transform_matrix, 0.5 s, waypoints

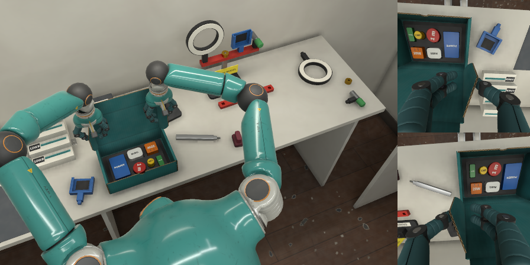R 532 -118 198, 9 1 -100, 2 100 1, 27, tips 0 -24 145, 12 20 147, -12 19 146. L 537 120 201, 11 0 -99, 1 100 0, 27, tips 0 24 146, 12 -20 147, -12 -20 147. Base. Camera -327 101 1307, 54 -23 -81, -39 -92 0
right matrix: -0.995 0.022 0.095 0.532 0.022 1.000 0.006 -0.118 -0.094 0.008 -0.996 0.198; gripper: 0.027; thumb: 0.000 -0.024 0.145; index: 0.012 0.020 0.147; middle: -0.012 0.019 0.146
left matrix: -0.993 0.012 0.114 0.537 0.012 1.000 0.003 0.120 -0.114 0.004 -0.993 0.201; gripper: 0.027; thumb: 0.000 0.024 0.146; index: 0.012 -0.020 0.147; middle: -0.012 -0.020 0.147
base: 0.000 0.000 0.000

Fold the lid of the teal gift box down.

right matrix: -0.850 -0.516 0.105 0.545 -0.511 0.857 0.075 -0.142 -0.129 0.010 -0.992 0.236; gripper: 0.034; thumb: 0.000 -0.026 0.146; index: 0.012 0.025 0.147; middle: -0.012 0.025 0.146
left matrix: -0.829 0.545 0.126 0.551 0.541 0.838 -0.069 0.143 -0.143 0.011 -0.990 0.239; gripper: 0.034; thumb: 0.000 0.026 0.145; index: 0.012 -0.025 0.147; middle: -0.012 -0.025 0.147
